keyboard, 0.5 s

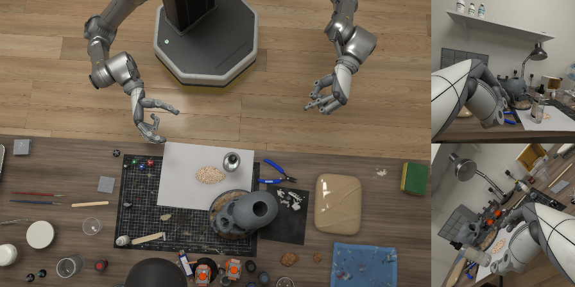R -144 1009 249, 91 13 -40, -41 7 -91, 76, tips 11 5 134, 25 98 135, 6 98 135, -11 43 71. L 267 942 286, -74 51 -44, -15 50 85, 0, tips 23 -48 87, 19 -52 135, 6 -47 80, -11 -43 72. Camera 1111, 0 98 19, 100 0 0

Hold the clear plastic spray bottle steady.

R> d64 f5 s55 i1 j7 z3 L> a99 r46 s64 k6 e5 l23
